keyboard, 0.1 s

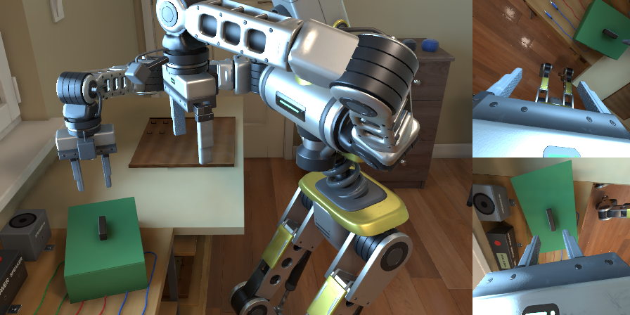R -307 498 850, 0 100 0, 96 0 27, 44. L -78 330 696, 0 100 0, -43 0 90, 110. Base. Camera 698, -1 46 89, 100 2 0

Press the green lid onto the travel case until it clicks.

esc
